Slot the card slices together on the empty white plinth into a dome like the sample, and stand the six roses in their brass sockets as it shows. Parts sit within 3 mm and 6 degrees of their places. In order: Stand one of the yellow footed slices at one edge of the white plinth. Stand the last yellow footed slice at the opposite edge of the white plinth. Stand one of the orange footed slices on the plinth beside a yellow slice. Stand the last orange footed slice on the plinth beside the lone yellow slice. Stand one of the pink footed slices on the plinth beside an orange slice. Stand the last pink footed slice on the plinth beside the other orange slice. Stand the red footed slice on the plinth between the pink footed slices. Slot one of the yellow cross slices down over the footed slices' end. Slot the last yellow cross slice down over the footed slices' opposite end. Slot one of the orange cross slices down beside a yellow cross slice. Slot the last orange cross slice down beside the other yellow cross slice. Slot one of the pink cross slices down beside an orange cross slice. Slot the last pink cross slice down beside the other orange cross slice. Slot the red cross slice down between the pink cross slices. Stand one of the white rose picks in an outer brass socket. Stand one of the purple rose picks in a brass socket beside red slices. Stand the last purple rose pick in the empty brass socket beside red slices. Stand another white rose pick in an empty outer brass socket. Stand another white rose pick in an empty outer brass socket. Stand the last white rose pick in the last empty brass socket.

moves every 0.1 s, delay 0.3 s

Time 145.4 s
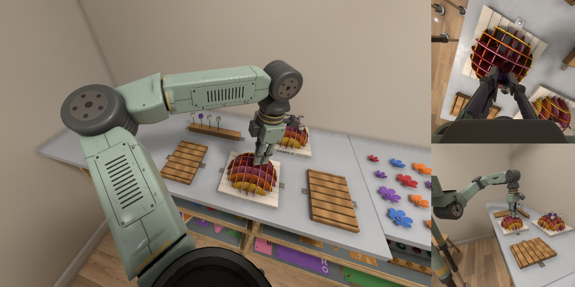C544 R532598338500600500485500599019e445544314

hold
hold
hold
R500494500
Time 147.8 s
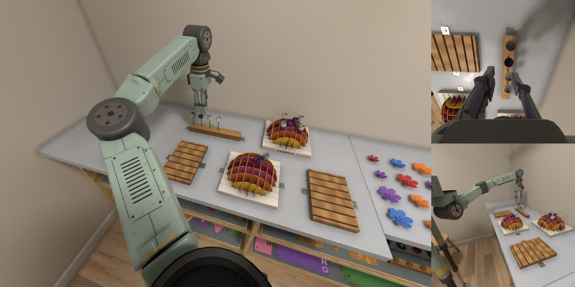C544 R484592400502600498529501596033e448553320

hold
hold
R501506500
R502511500501500501500
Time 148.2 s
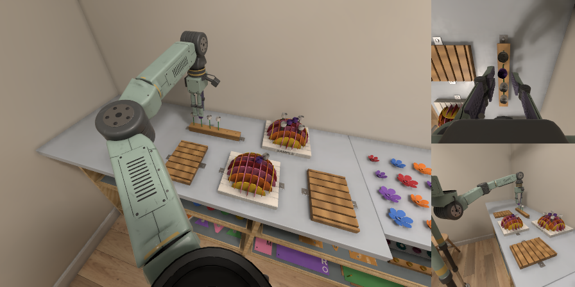C544 R481596403501600499532501595033e449555321

R501513500
R500511500
R500507501
hold
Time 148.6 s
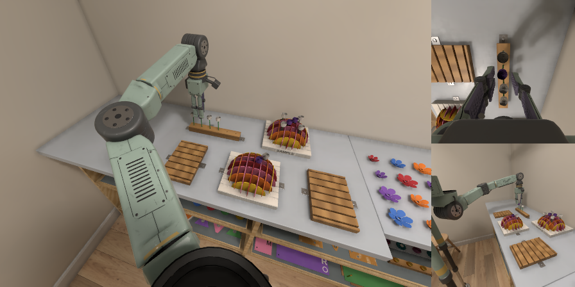C544 R481598403501600500531500595033e448556321

hold
R500500499500500500485
hold
R500500500
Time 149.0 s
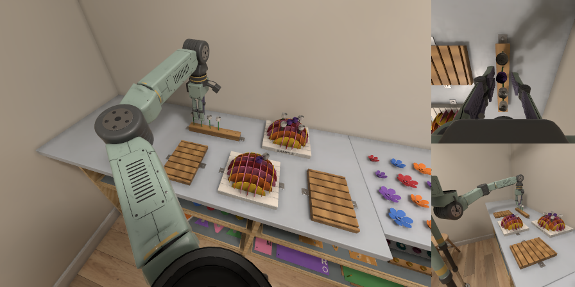C544 R481601403500600500531500595033e448558321

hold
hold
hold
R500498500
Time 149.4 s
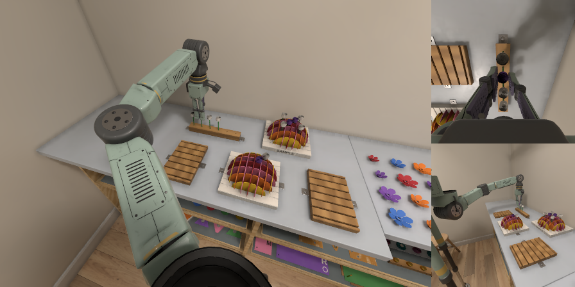C544 R481601403500600500531500595020e448558321

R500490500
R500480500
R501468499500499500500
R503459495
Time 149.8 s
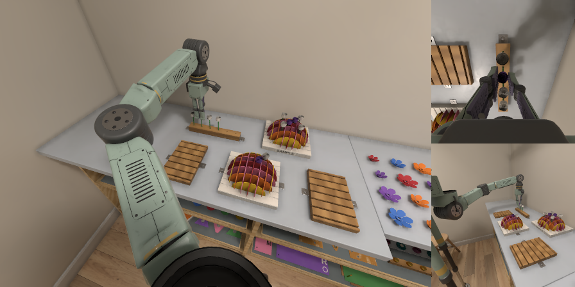C544 R481601403500600500531500595019e448558321

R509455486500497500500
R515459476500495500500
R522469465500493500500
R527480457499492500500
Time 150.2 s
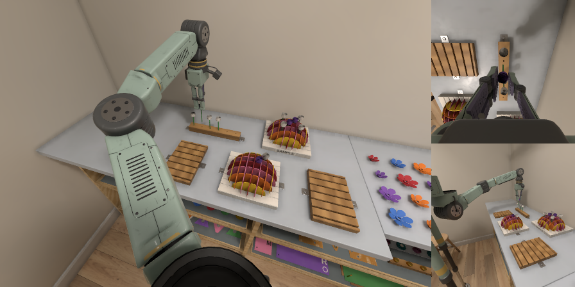C544 R482586401500600500530500595020e450551321

R529492454499491500500
R530498453499491500500
R531500452499490500500
R531500452499490499500
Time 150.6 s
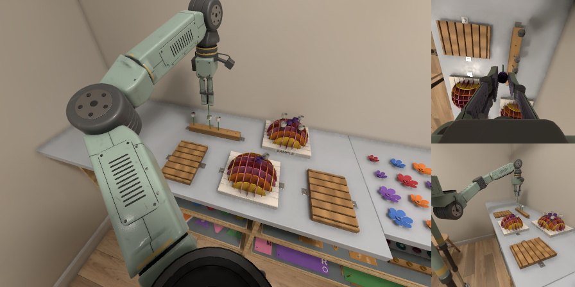C544 R492574386500600500520500598019e446544315

R531500452499491499500
R530501452499491499500
R530501453499490500500
R531501453499490500500
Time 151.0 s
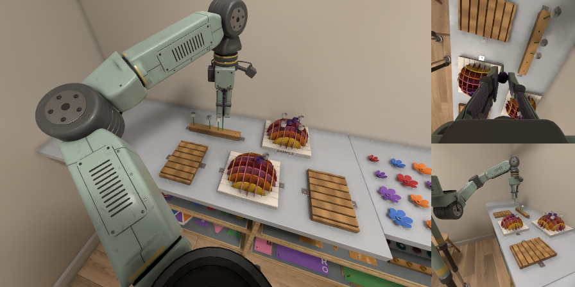C544 R505574366500600501506499600019e441541309

R531505453499491499500
R527511458499492499500
R518525471499494499500
R511536485499497499500e497519510
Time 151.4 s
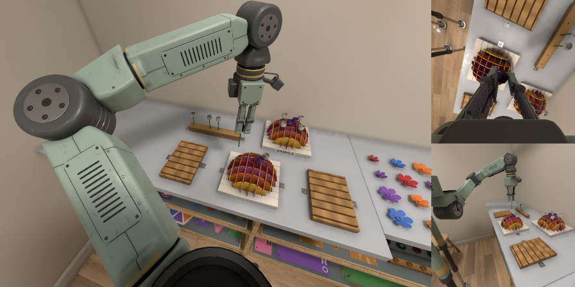C544 R518574345499600501492499600019e440536306

R504537494e495532515
R502530498e496527512
R500516500
R500505500
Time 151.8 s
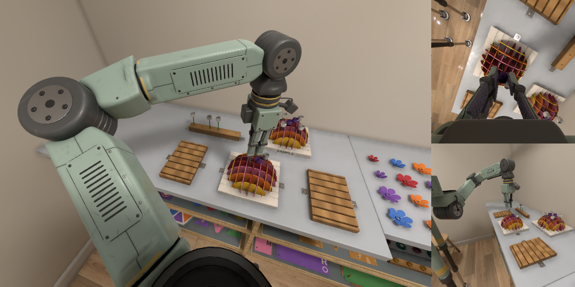C544 R525586335500600501485499599019e440537306

hold
hold
R500503500
R500506501
R500508501
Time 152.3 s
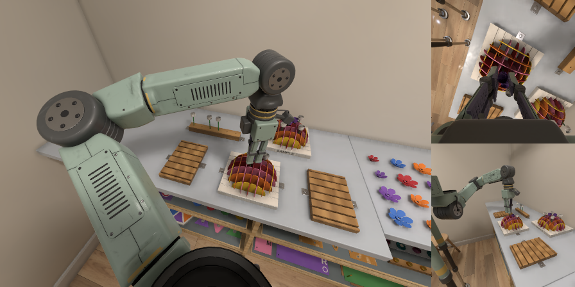C544 R525592334500600500485500599019e439544309

R500509500
R500509500
R500509500
R500507500
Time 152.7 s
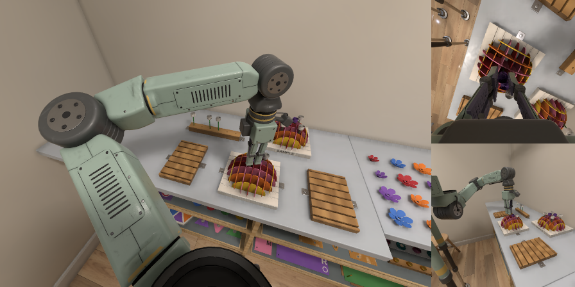C544 R525594335500600500485500599019e439545310

R500505500
R500503500
hold
hold
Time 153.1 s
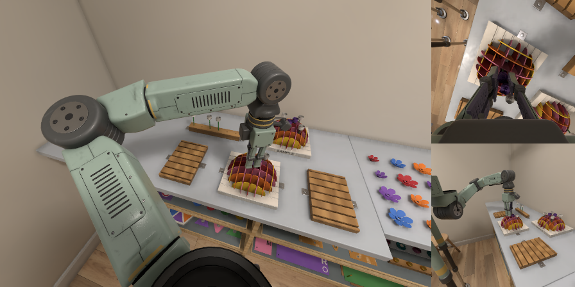C544 R525598335500600500485500599019e438547310

R500501500500499500514
hold
hold
hold
hold
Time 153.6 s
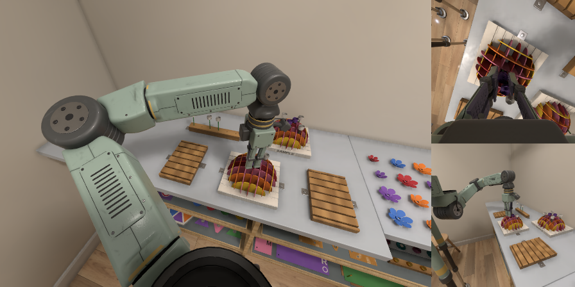C544 R525598335500600500485500599019e438547310

hold
R500494500
R500484500
R498480506500502500500
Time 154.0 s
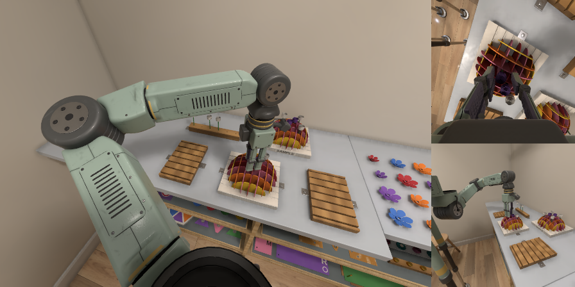C544 R525598335500600500484500599033e438547310

R494483516500504500500
R488489529499506500500
R483494541500509500500
R480498549500511499500
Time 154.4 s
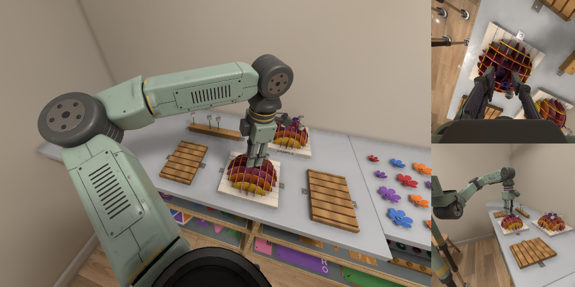C544 R524593336500600500485500599033e438545310

R479500551500511499500
R480501550501511500500
R479501552501511500500
R480500551501511500500
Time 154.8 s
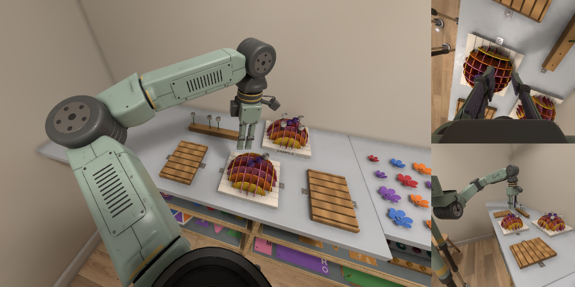C544 R518590352501600499497501600033e439548311

R479501552501511500500e515494509
R480502551501511499500e517494510
R480504549501511499500e519501513
R483511542501510500500
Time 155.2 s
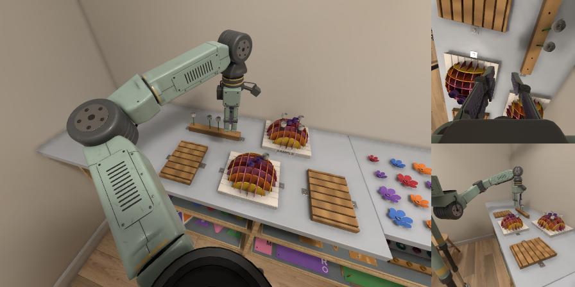C544 R509590373502600498513501599033e443552316

R489516527502506500500
R495514514502503500500
R498508506
hold
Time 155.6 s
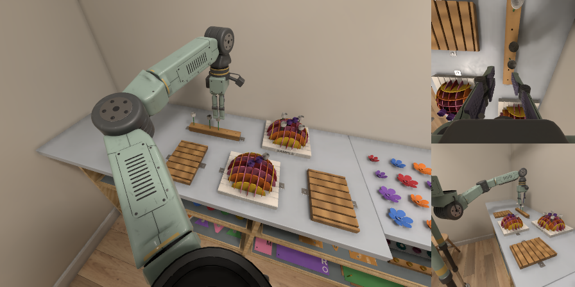C544 R501592393503600497529502596033e451551321

hold
hold
R501505500
R501511500
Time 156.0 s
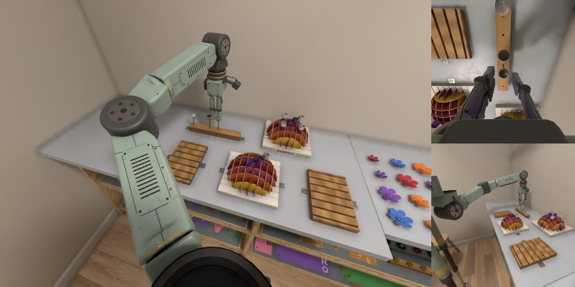C544 R500596397503600499531500595033e452554322

R500514500
R500512500
R500507500
hold
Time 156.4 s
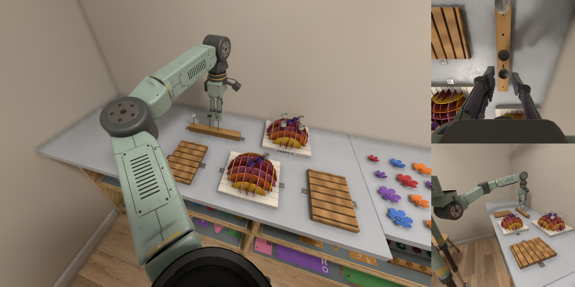C544 R500598397503600499531500595033e451555322

hold
R500500499500500500485
hold
R500500500
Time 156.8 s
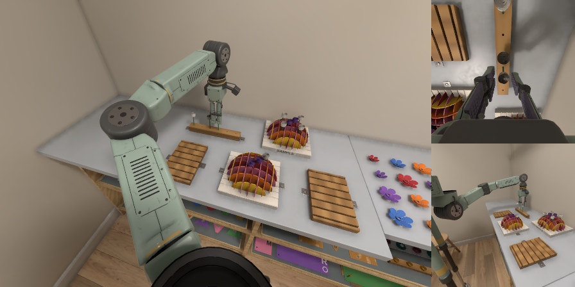C544 R500601397503600499531500595033e450556322

hold
hold
hold
R500498500
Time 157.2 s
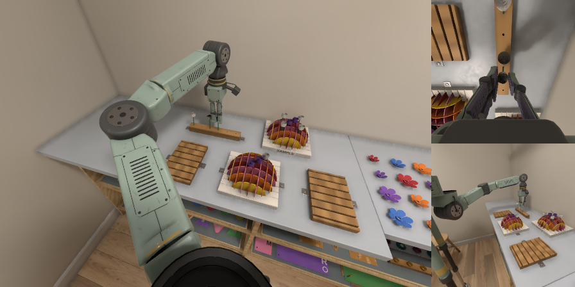C544 R500601397503600499531500595020e450556322

R500490500
R500480500
R501468498
R502459495500499500500
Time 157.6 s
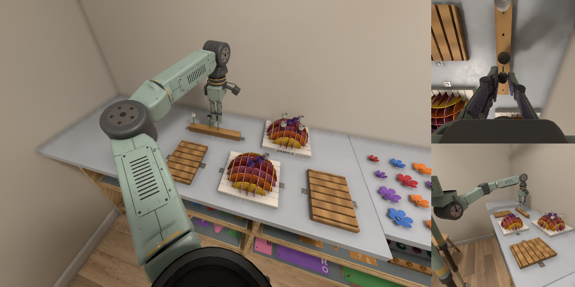C544 R500601397503600499531500595019e450556322

R505456485500497501500
R507459473500494501500
R510469461500492501500
R513479452500490500500
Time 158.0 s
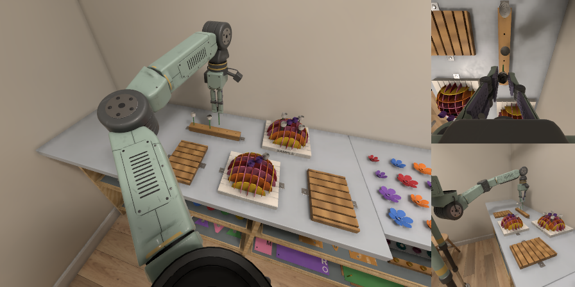C544 R500588396503600499531500595019e453550322

R514491448499489500500
R515497445499489500500
R515500445499489501500
R515501445499488501500
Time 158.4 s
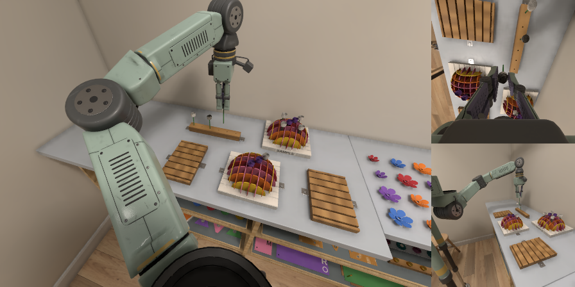C544 R505574378502600501518499598019e447542315

R516501446499488500500
R516502445499489500500
R514505448499490500500
R513512452498490500500e491506495
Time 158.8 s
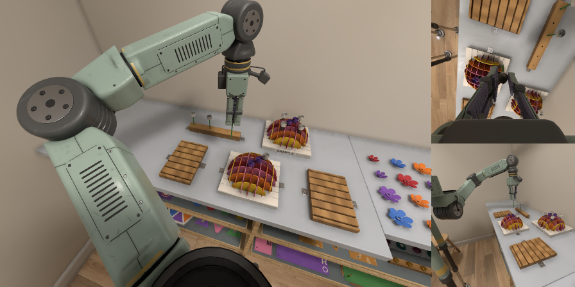C544 R511574355500600501501499600019e440537306

R509525467498493500500e491518504
R506536483499496499500e493520506
R503536493
R501528497
